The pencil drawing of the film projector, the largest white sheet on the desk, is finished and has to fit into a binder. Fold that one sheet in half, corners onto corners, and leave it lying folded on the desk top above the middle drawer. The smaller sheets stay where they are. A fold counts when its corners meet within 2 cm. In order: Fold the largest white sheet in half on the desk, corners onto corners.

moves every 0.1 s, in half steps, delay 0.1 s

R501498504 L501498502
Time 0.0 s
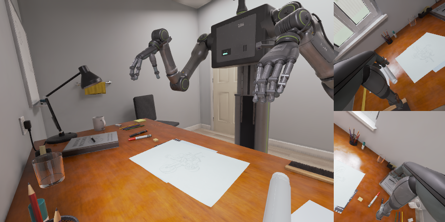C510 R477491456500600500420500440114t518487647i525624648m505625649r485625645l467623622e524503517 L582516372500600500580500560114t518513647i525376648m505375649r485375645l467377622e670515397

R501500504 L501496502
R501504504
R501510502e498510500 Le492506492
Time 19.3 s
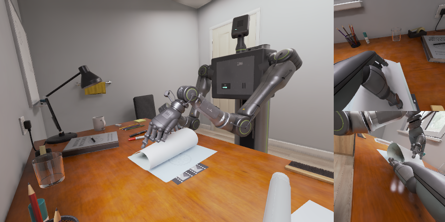C510 R514588468525593473498473404033t566624589i531667620m505682621r479672616l453646601e549586559 L485562410468590530564497577081t518513647i518379649m507448588r488452578l475453571e589558437

L493510511508498510500
L491514512509498512500
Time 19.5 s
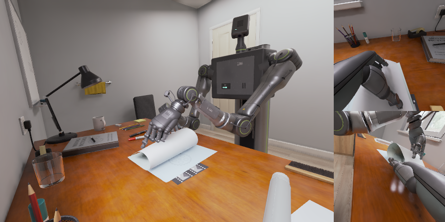C510 R514588468525593473498473404033t566624589i531667620m505682621r479672616l453646601e549586559 L485562410467589531564497577081t518513647i518379649m507448588r488452578l475453571e589559437

L491518512509498512500
L494522509506498510500
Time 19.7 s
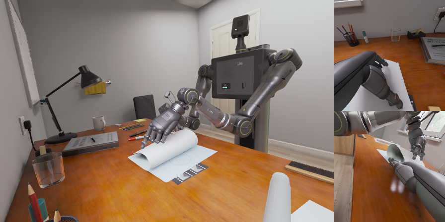C510 R514588468525593473498473404033t566624589i531667620m505682621r479672616l453646601e549586559 L484563411464587533563497577081t518513647i518379649m507448588r488452578l475453571e590560438

L497528505
Rr499496505 L501532502
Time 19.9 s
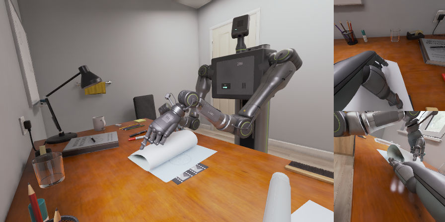C510 R514588468525593473498473404033t566624589i531667620m505682621r479672616l453646601e549586559 L483565412461586534563497578081t518513647i518379649m507448588r488452578l475453571e591561439

L502534500500500502500
L502534500
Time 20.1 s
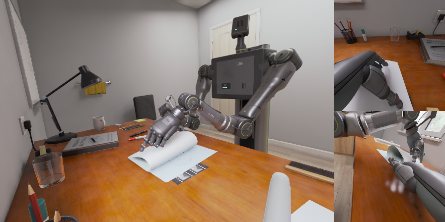C510 R514588468525593473498473404033t566624589i531667620m505682621r479673616l453646601e549586559 L482568412461585535563497578081t518513647i518379649m507448588r488452578l475453571e592562440

L502534500498500501500
L502534500l500500499
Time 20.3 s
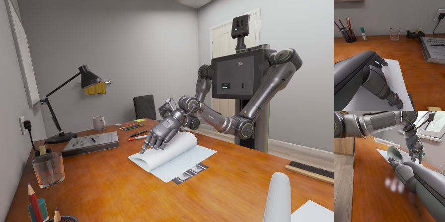C510 R514588468525593473497473404033t566624589i531667620m505682621r479673616l453646601e549586559 L482570412460585535563498578081t518513647i518379649m507448588r488452578l475453571e593563441

Rr498495505 L502528500
L502518500500500502500
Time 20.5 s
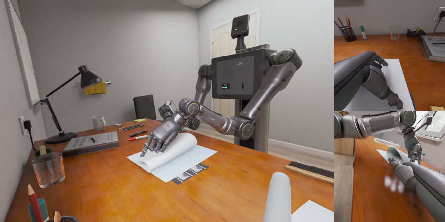C510 R514588468525593473497473404033t566624589i531667620m505682621r479673616l453646601e549586559 L482573412460585534563499578081t518513647i518379649m507448588r488452578l475453571e594564442

hold
hold
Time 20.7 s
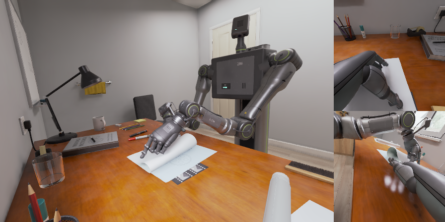C510 R514588468525593473497473404033t566624589i531667620m505682621r479672616l453646601e549586559 L482575412459585533563500578082t518513647i519379649m507448588r488452578l475453571e595565443

L502506499i499496498
Li499495498
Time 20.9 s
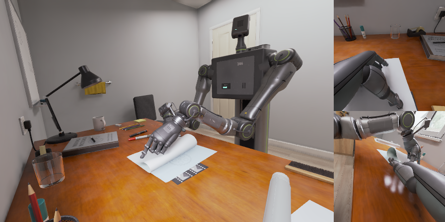C510 R514588468525593473498473404033t566624589i531667620m505682621r479672616l453646601e549586559 L482575412459585533563500578082t519513647i519379649m507448588r488452578l475453571e595565443

Rr499495504
Li499494498l501500500
R500500500 Li499493497
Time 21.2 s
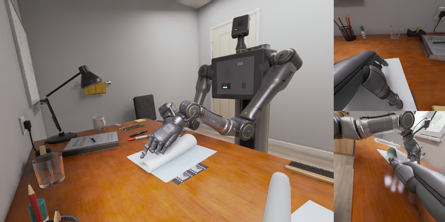C510 R514588468525593474498473404033t566624589i531667620m505682621r479672615l453646601e549586559 L482575412459585533563500578082t519513647i519379649m507448588r488452578l475453571e595565443

R502496500r499495505 L502506500t498499500i498493497
R501490504
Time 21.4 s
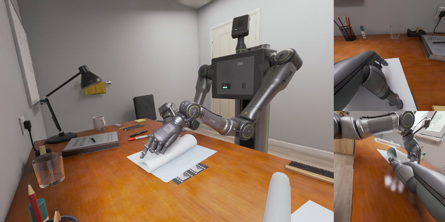C510 R514588468525593474498474404033t566624589i531667620m505682621r479672615l453646601e548586559 L482575412459585533563500578083t519513647i519377648m507448588r488452578l475453571e595565443

R497490520r500496505 Li498494497
R493490537r500496505 Li498493497l500500501
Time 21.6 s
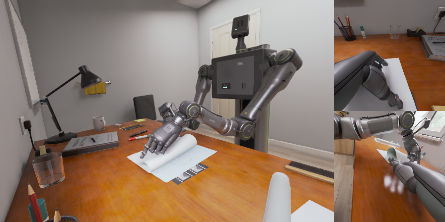C510 R514587468525593474497474403033t566624589i531667620m505682621r478670617l453646601e548586559 L482575412459585533563500578083t518513647i518377648m507448588r488452578l475453571e595565443

R492490554r500498503
R488488559
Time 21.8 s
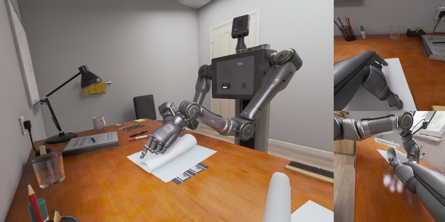C510 R513586471525593474497474403033t566624589i531667620m505682621r479669619l453646601e547585561 L482575412459585533563500578083t518513647i518377648m507448588r488452578l475453571e595565443

R480480541r500501500
R468470513r500503497
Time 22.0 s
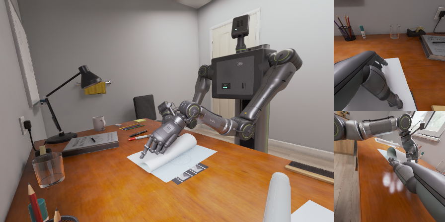C510 R512586476525593475497474403033t566624589i531667620m505682621r478668621l453646601e545585567 L482575413459585534563500578083t518513647i518375648m507448588r488452579l475453571e595565443

R451468482500498500500r501503496 Li499495498
R436470458500496500500 Ll501500500
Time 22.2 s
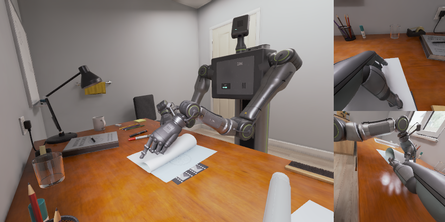C510 R509583477525593475497474403033t566624589i531667620m505682621r478670619l453646601e541583570 L482575413459585534563500578083t518513647i518375647m507448588r488452579l475453571e595565442

R425478444500492500500r500502498 Lt498499499
R422484437500488500500r500501499 Li500499499
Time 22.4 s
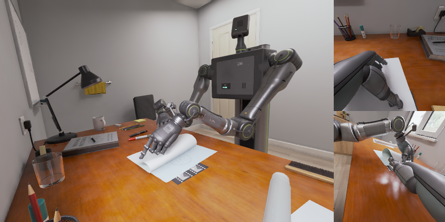C510 R504581474526593475499474403033t566624589i531667620m505682621r479672617l453646601e536581568 L482575412459585534563499578085t519513647i517372646m507448588r488452579l475453571e595565442

R421488434500484500500 Li500501500
R421490432500480500500 Lt498497500i500502500
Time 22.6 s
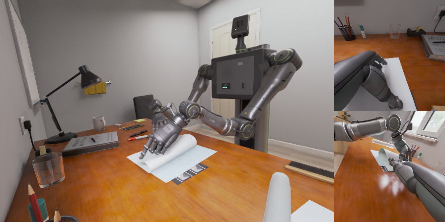C510 R497580469527593476502475403033t566624589i531667620m505682621r479672616l453646601e529577563 L482575412459585534563499578086t518514646i517372646m507448588r488452579l475453571e595565442

R424492431500480502500 Lt498495501i500501500
R426494430500480502500 Li500501500
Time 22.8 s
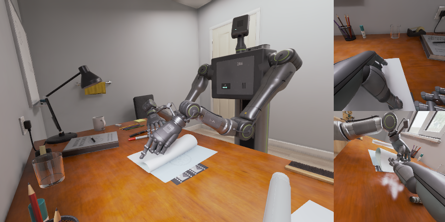C510 R489580462529593478509475404033t566624589i531667620m505682621r479672616l453646601e520570553 L482575412459585533563500578083t518513646i518375647m507448588r488452579l475453571e595565443

R439502426500484502500
R454510426500490502500 Ll500500499
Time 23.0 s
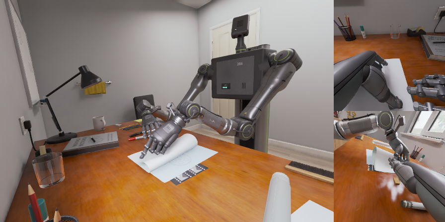C510 R484579458530593479514475404033t566624589i531667620m505682621r479672616l453646601e517567550 L482575412459585533563500578082t518512646i518376648m507448588r488452579l475453571e595565443

R476518435
R496524448500498502500
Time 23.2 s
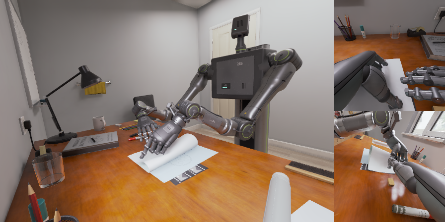C510 R480580452531593481516475405033t566624589i531667620m505682621r479672616l453646601e513562543 L482575412459585533563500578082t518512646i518377648m507448588r488452579l475453571e595565443

R506528466
R506530483 Li499497498
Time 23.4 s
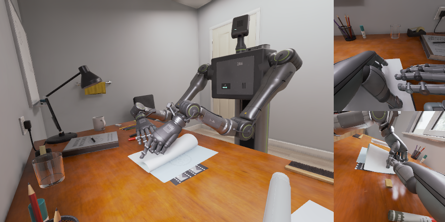C510 R480583447531593481517475405033t566624589i531667620m505682621r479672616l453646601e513560538 L482575412459585533563500578081t518512646i518377648m507448588r488452578l475454570e595565443

R503528495 Ll500500501
R502522499 Li499496498
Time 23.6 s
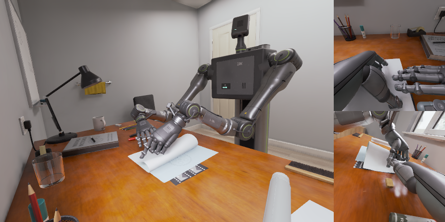C510 R480585446531593481517475405033t566624589i531667620m505682621r479672616l453646601e514560537 L482575412459585533563500578081t518511646i518377648m507448588r488452578l475454570e595565443

R502514500
L502504500i499495498
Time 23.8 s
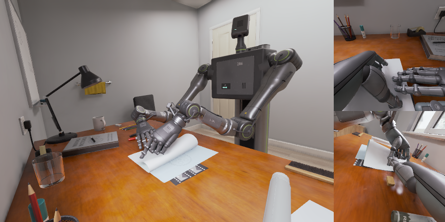C510 R480587446531593481517475405033t566624589i531667620m505682621r479672616l453646601e515561537 L482575412459585534563499578081t518511646i518376648m507448588r488452579l475454571e595565443

L502494499i499495497
L502480499
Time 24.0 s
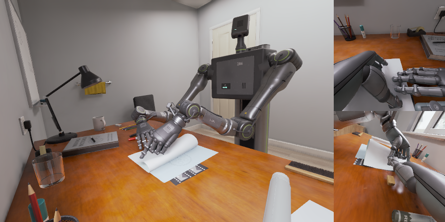C510 R480588446530593480517474405033t566624589i531667620m505682621r479673615l453646601e515561537 L482575412459585534563499578081t518511646i518375648m507448588r488452579l474454571e595565443

L502462499i499495497
L502444500t501502501i500497499l501500500
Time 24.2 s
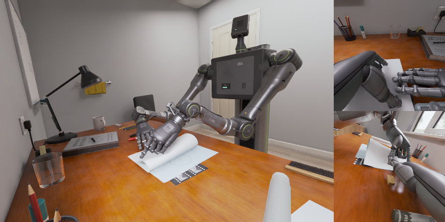C510 R480588446530593480517474405033t566624589i531667620m505682621r480673615l453646601e515561537 L482574412460585534563499578079t517509647i518376648m507448588r488452579l475454571e594565442

R502498500r499499502 L507424497500502500500t501503501i500499500
L514414493500506498500t501503500i501500500
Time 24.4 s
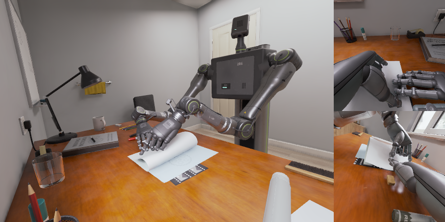C510 R480588446530593480517474405033t566624589i531667620m505682621r480673615l453646601e515562537 L482569412459585534563499578082t517511647i517375647m507448588r488452579l475453571e593564442

Rr499498502 L536422478499512498500i501502501
L558440462495516497500
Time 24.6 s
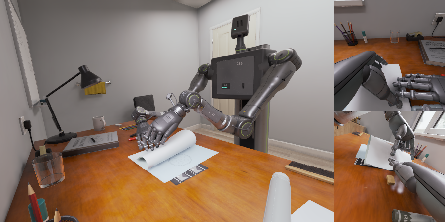C510 R480588446530593480517474405034t566624589i531667620m505683621r479673615l453646601e515561537 L483562412460585534564499577083t517512647i518375647m507448588r488452579l475453571e592562439

L577460450493520494500
Rr499498502 L584472446491520494500
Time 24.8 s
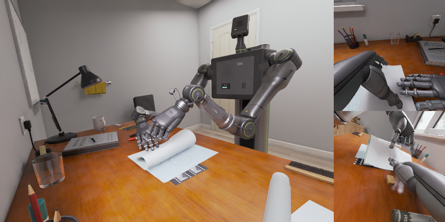C510 R480588446530593480517474405034t566624589i531667620m505683621r479673615l453646601e515561537 L488558408463586534567500574083t517513647i518376648m507448588r488452579l475453571e592561434

L582488445488520489500
L574508447487516487500
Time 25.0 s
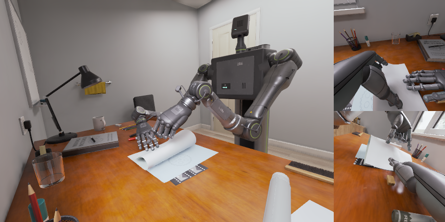C510 R480588446530593480517474405034t566624589i531667620m505683621r479673615l453646601e515561537 L495556404466588534571500570083t517513647i518376648m507448588r488452579l475453571e595561428

L552540461485510486500
Rm500500501 L533568475487506487500
